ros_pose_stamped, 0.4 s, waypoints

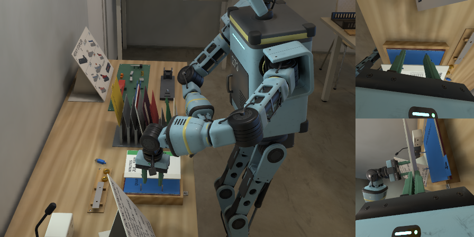R 367 194 898, 75 66 -9, -1 -13 -99, 3. L 478 360 907, -2 -15 -99, 94 -35 3, 45. Base. Camera 633 1624 1916, -16 -85 -51, -99 16 4
right_pose: {position: {x: 0.3673, y: 0.1937, z: 0.8979}, orientation: {x: -0.686, y: 0.276, z: -0.305, w: 0.601}}
right_gripper: {position: 0.0034}
left_pose: {position: {x: 0.4784, y: 0.3597, z: 0.9073}, orientation: {x: 0.819, y: 0.569, z: -0.051, w: 0.054}}
left_gripper: {position: 0.0448}
base: {forward: 0.0000, left: 0.0000, turn_left: 0.000}

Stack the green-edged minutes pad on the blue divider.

right_pose: {position: {x: 0.3718, y: 0.2040, z: 0.8845}, orientation: {x: -0.683, y: 0.281, z: -0.299, w: 0.604}}
right_gripper: {position: 0.0000}
left_pose: {position: {x: 0.4782, y: 0.3595, z: 0.9061}, orientation: {x: 0.819, y: 0.569, z: -0.052, w: 0.053}}
base: {forward: -0.0002, left: 0.0000, turn_left: 0.000}
